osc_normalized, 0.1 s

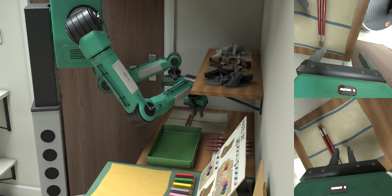R 605 29 855, 27 33 -91, 77 -64 0, 26. L 515 188 887, 1 0 -100, -94 35 -1, 110. Base. Camera 113 -1744 1629, 12 93 -35, 99 -13 -1

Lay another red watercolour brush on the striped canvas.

[0.040, -0.061, 0.006, 0.001, 0.001, -0.105, 0.52, 0.000, 0.000, 0.000, 0.000, 0.000, 0.000, -1.00, 0.000, 0.000, 0.000]
